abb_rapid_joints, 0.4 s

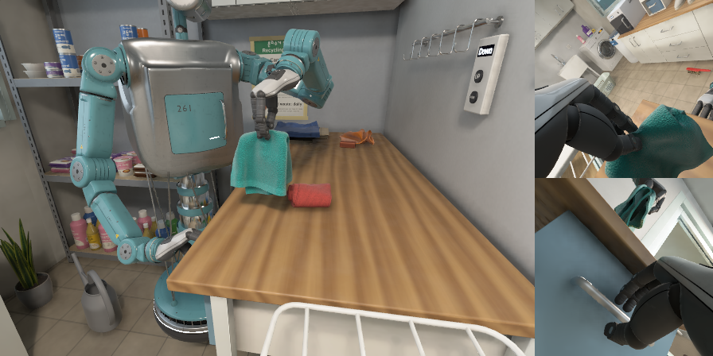R joints 10 19 -26 62 -11 48 27, 489 -128 741, 70 56 -44, 35 27 90, 27, tips 15 26 124, 21 68 125, 4 68 126. L joints 78 22 -55 91 79 -72 -12, 532 1 1043, 4 -13 -99, -33 93 -14, 2, tips 17 -35 125, 22 -53 126, 3 -51 126. Torso joints 292. Base. Camera 1028 -331 1163, -77 53 -36, 57 82 -2
T_ROB_R: MoveAbsJ [10.5,18.7,-26.0,62.5,-10.6,48.3,27.4], vmax, fine, tool0;
T_ROB_R: g_MoveTo 26.7;
T_ROB_R: Set_thumb [14.7,25.9,124.0];
T_ROB_R: Set_index [20.8,67.7,125.4];
T_ROB_R: Set_middle [4.1,67.5,125.6];
T_ROB_L: MoveAbsJ [78.3,22.0,-55.2,90.5,79.2,-72.0,-11.7], vmax, fine, tool0;
T_ROB_L: g_MoveTo 2.2;
T_ROB_L: Set_thumb [17.3,-34.6,125.1];
T_ROB_L: Set_index [21.9,-52.7,126.4];
T_ROB_L: Set_middle [3.3,-50.9,126.4];
Set_torso [292.4];
Set_base [0.0,0.0,0.0];

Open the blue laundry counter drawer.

T_ROB_R: g_MoveTo 9.7;
T_ROB_R: Set_thumb [14.8,34.8,124.8];
T_ROB_R: Set_index [20.8,58.9,125.4];
T_ROB_R: Set_middle [4.1,57.1,125.6];
T_ROB_L: g_MoveTo 0.0;
T_ROB_L: Set_thumb [20.2,-73.3,105.8];
T_ROB_L: Set_index [18.6,-25.6,111.9];
T_ROB_L: Set_middle [5.2,-37.3,118.6];
Set_base [-0.1,-0.1,0.0];
